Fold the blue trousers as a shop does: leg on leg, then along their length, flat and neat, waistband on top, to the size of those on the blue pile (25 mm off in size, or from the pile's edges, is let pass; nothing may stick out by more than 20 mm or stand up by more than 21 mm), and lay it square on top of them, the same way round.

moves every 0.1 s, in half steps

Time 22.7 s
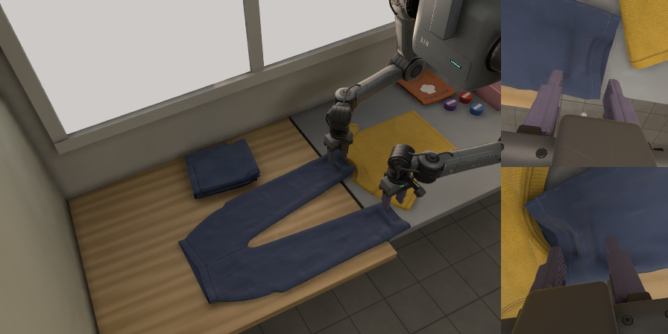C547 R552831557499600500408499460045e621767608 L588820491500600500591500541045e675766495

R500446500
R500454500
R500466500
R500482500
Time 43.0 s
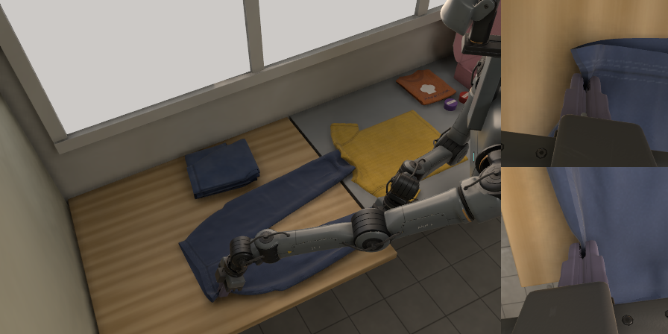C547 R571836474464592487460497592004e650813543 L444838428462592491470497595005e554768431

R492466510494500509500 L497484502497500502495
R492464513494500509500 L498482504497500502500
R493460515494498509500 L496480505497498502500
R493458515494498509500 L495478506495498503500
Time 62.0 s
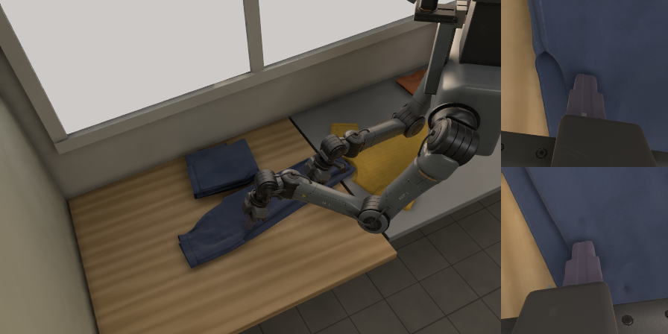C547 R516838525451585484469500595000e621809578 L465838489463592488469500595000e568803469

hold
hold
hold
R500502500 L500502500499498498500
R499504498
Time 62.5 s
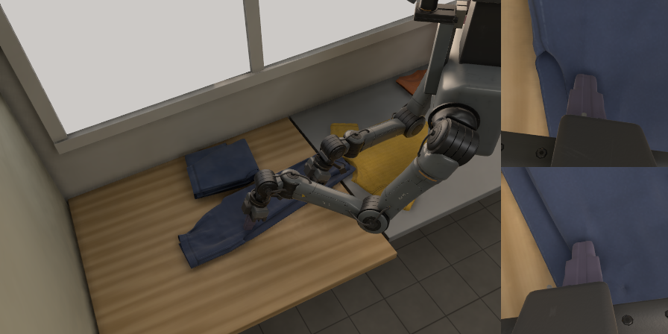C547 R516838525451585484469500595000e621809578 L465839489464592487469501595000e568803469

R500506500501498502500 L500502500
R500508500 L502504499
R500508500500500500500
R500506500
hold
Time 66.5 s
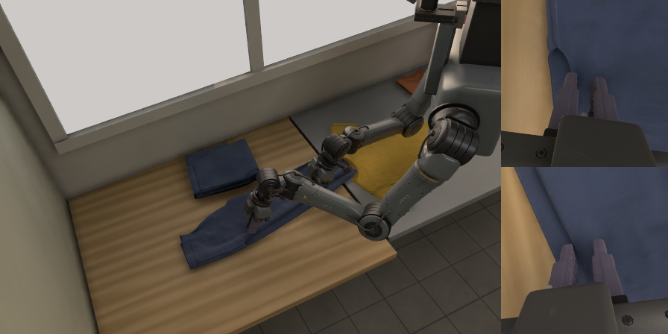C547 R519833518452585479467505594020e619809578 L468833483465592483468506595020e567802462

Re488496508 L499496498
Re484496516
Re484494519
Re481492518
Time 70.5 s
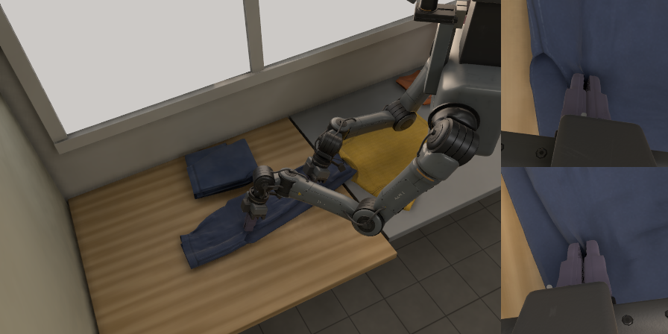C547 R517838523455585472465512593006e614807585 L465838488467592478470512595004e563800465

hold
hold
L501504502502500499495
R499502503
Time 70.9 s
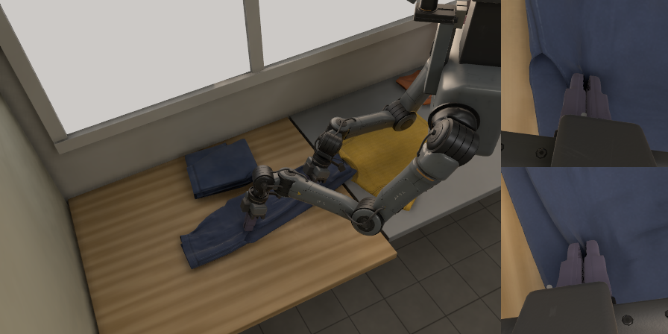C547 R517838523455585472465512593006e614807585 L465838488468592478470512595005e563800465

hold
hold
L501502502
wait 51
R501494502 L501494502
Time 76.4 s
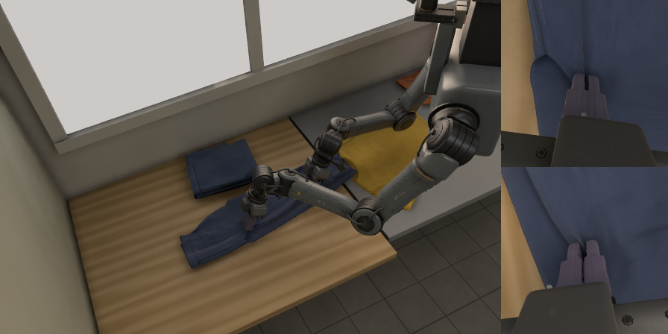C547 R517838523455585472465512593006e614807585 L465838488468592478470512595002e563800465

R501484502 L501484502
R500480500 L500480500
R501482497 L501482497
R501486494 L501486494
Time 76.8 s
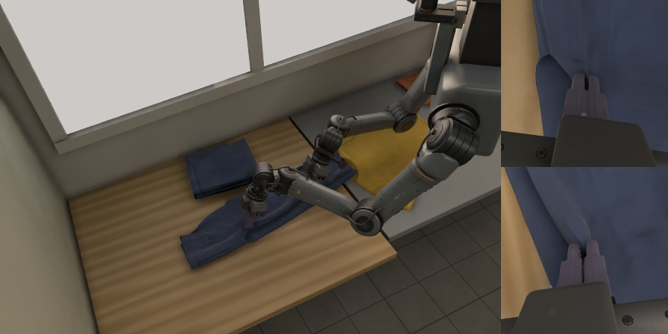C547 R517834523455585472465512593006e614807582 L465834488468592478470512595002e562799464

R503490493 L503490493
R504492492 L504494492
R505496489 L505496489
R504498488 L505498489
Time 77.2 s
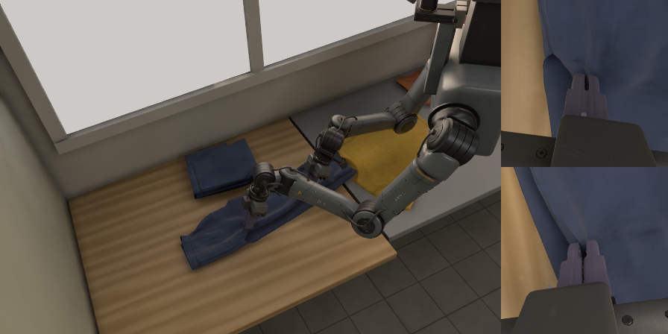C547 R518833521455585472465512593006e614807581 L466833486468592478470512595002e562799462

R504498488 L505498489
R505498489 L505498489
R505500489 L504500488
R506504491 L505504489
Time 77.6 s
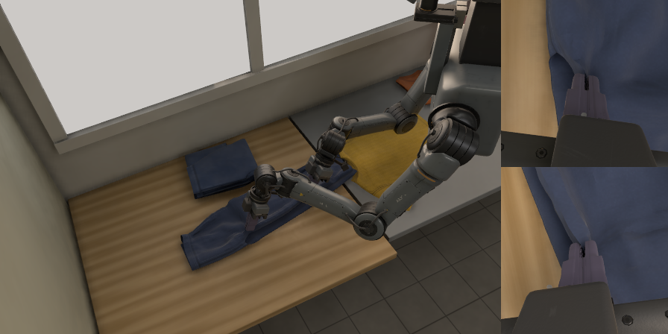C547 R519832519455585472465512593004e614807581 L467833484468592478470512595002e563800461

R503508493500498500495 L504508492
R502510496 L503510493
R502512496 L502512496
hold
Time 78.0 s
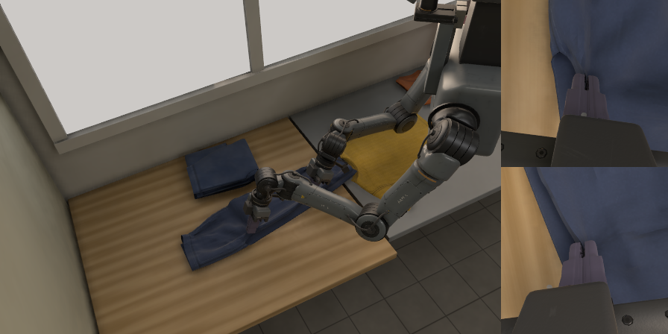C547 R519835518455585472464512593002e614807582 L468835483468592478470512595002e565801460

hold
hold
L499500498
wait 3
R501500497500500500514 L501500497498500501514
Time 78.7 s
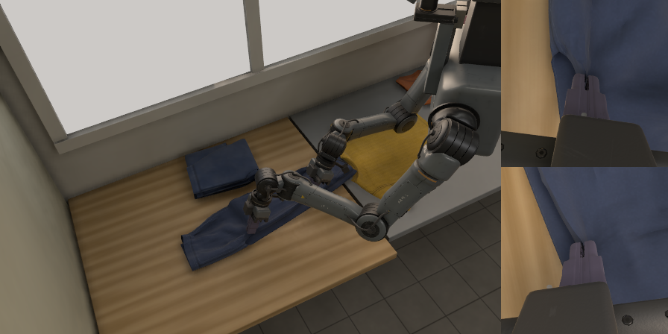C547 R519835518455585472464512593002e614807582 L468835483468592478470512595002e565801460

R503500493500500500520 L502500496498500501521
R504500492 L503500493
R503500493500500500528 L503500493500500500528
R503500493 L503500493
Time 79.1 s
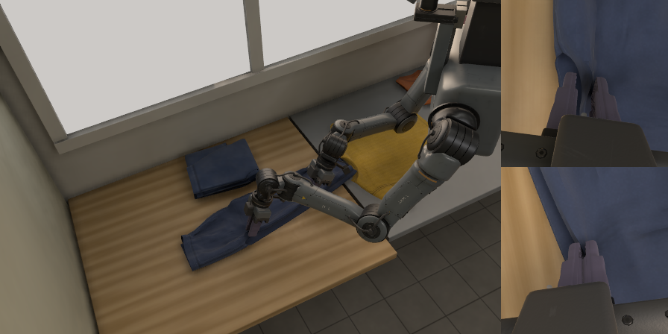C547 R520835516455585472464512593012e614807582 L468835482467592478470512594026e566801459

R503500491500500500526 L504500492500500500512
R505498489 L506500491
R505498489500500500507 L505500489502500499507
R503498491 L503498491
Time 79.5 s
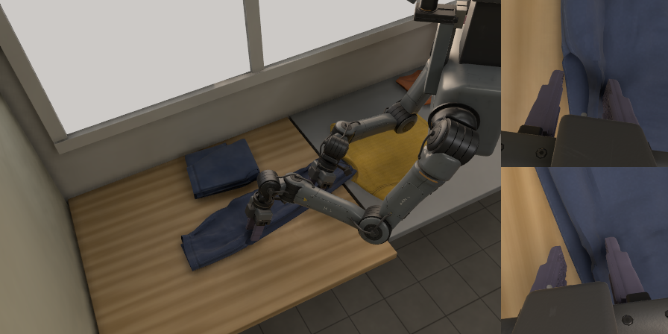C547 R521834514455585472464512593045e613807581 L469835479468592478470512595045e567802458

R501496494500502500500 L503496493
R501490497503504501500 L504488495
R502482499505506504500 L505482497
R500472500506506505500 L505472497
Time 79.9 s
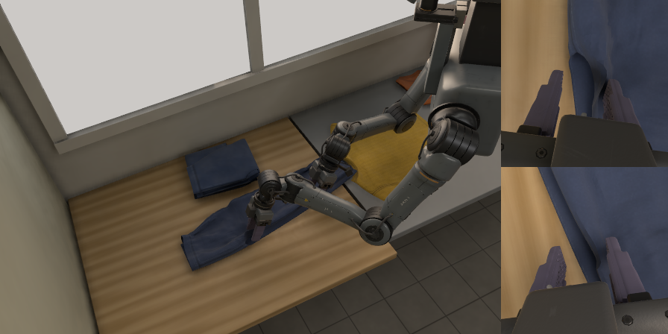C547 R521832513453585475467510594045e612806582 L470833478468592479470511595045e567802457

R499466503507506503500 L506466498
R498462504505508504500 L506464501502500503500
R496464508506508505500 L504462502506500505500
R492464520506508505500 L506462501509500506500
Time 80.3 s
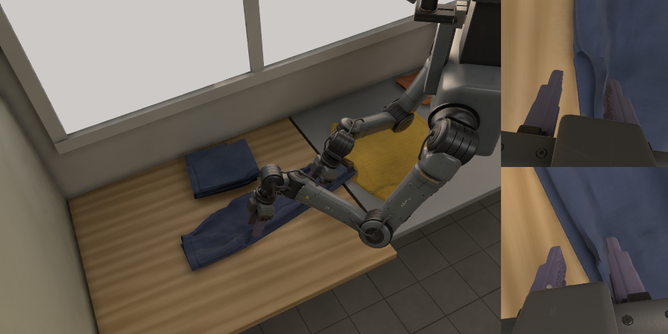C547 R521824514449584481472504596045e610805582 L471825478465592481469509595045e567801454

R488462528506510505500 L504462502509500506500
R484460533506510505500 L504462502509500506500
R484462533506508505500 L504462502507500507500
R490476521 L503476501
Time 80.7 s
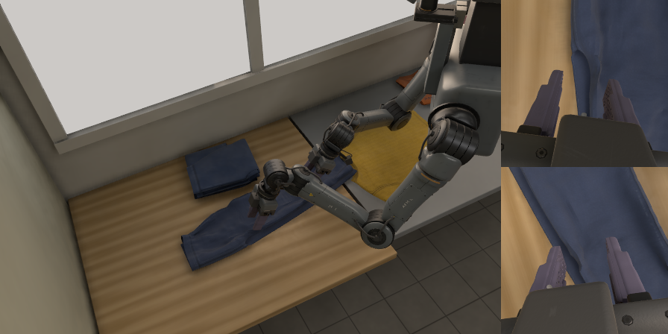C547 R518816521445583489478499598045e608804583 L472816479461591487469501595045e568801454

hold
hold
R500500500
hold
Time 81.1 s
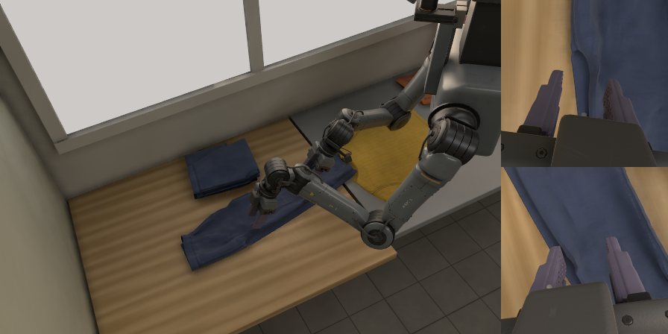C547 R517815522445582489479498598045e608804583 L472815479460591487469500595045e568801453

B501498506
B502494517
L500500500502500499500 B504490529
B506487540
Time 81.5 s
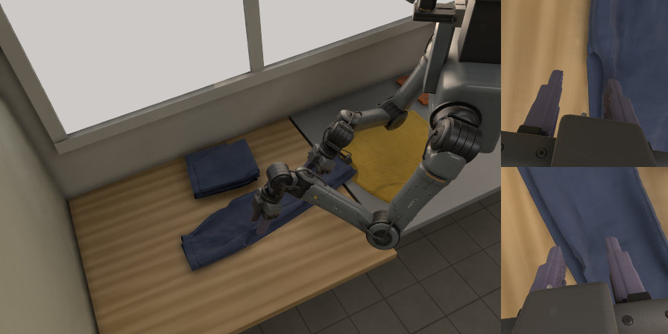C547 R518815518445583486473498596045e605804584 L475815471462591485463500593045e571801453

B507483550
B508480558
B510478566
B511476571
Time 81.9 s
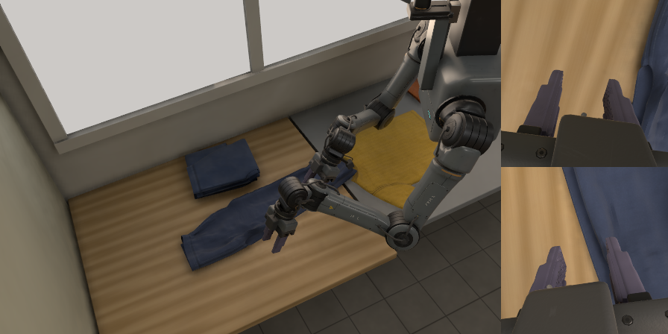C547 R520815505449583476455498589045e594804586 L487815452465591478447500585045e583801451

B512475575
B512475576
B512475575
B511476573
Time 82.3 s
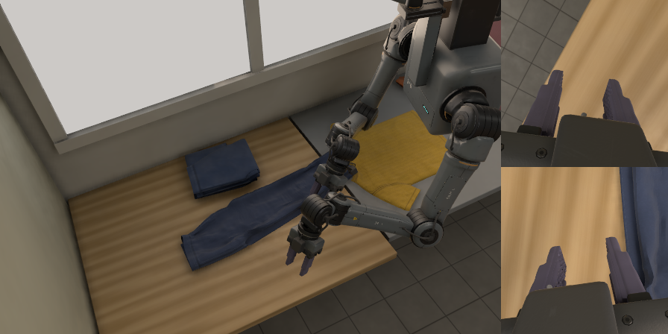C547 R526815489456583465436498577045e579804586 L506815430471591471429500570045e600801452

B510477569
B509479563
B508481555
B507484546
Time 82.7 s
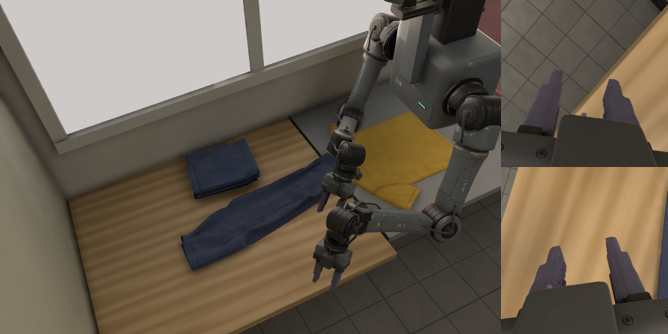C547 R533815479463583457423498563045e567804583 L525815417477591466417500556045e613801456

B506488536
B504492525
B502496513
hold
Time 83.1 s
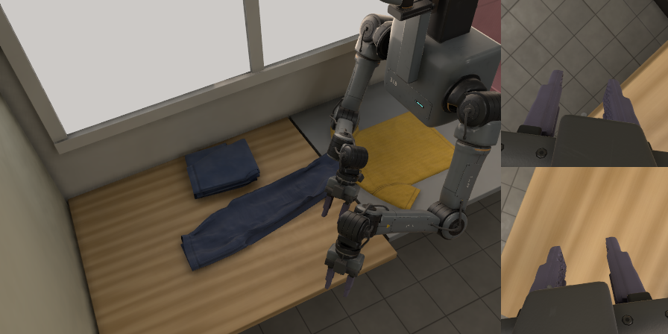C547 R536815475466583455419498558045e562804581 L531815413479591464413500550045e618801458

hold
hold
hold
hold
R488500502500502500500
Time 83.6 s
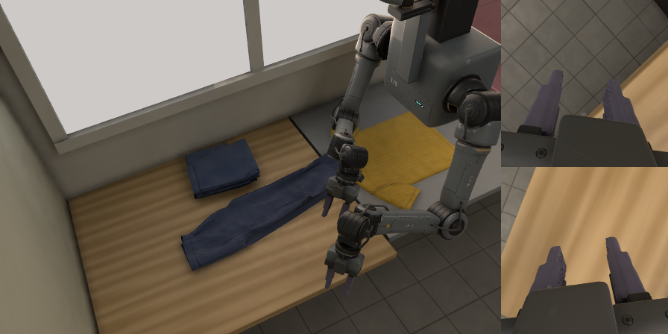C547 R535815475466582455419498558045e562804581 L531815413479591464413500550045e618801458

R454500510502508500500
R412500523504514499500
R374500538504520497500
R348500554505526495500e477492503
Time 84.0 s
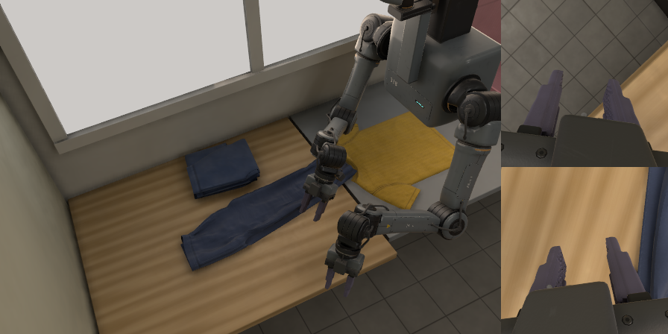C547 R513815481463584462427498568045e559802581 L531815413479591464413500550045e618801458

R331502574507530493500e475490505
R328506594506532489500
R338510608504532488500
R358514614504530486500
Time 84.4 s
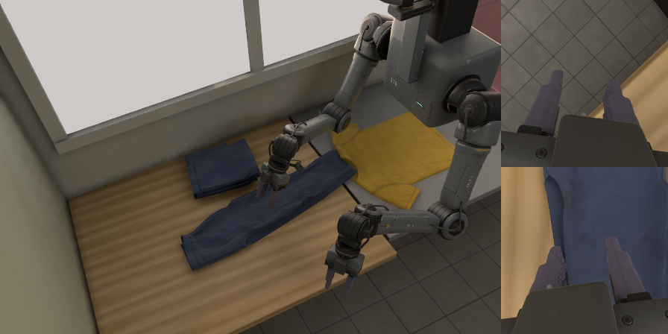C547 R478816502463589474444501583045e553800581 L531815413479591464413500550045e618801458

R383516610502526486500
R413516591500520488500e483494510
R442514569499516492500e491498509
R470510540501510496500
